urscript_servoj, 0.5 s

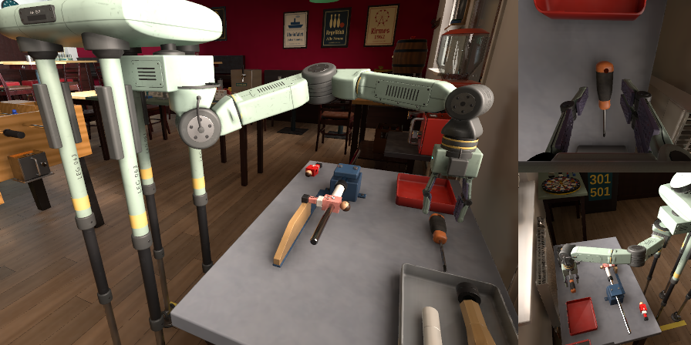R joints -44 107 101 72 71 85 -116, 839 89 846, 0 0 -100, 100 0 0, 53. Torso joints 593. Base. Camera 700 -639 1177, -39 85 -36, 91 41 -1
servoj([-0.7647, 1.8667, 1.7629, 1.2606, 1.2353, 1.4846, -2.0255])
rq_move(142)
set_torso([0.593])
set_base([0.000, 0.000, 0.0000])

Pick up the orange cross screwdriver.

servoj([-0.7635, 1.8130, 1.7948, 1.2705, 1.2634, 1.4348, -2.0139])
rq_move(227)
set_base([0.000, 0.000, 0.0001])
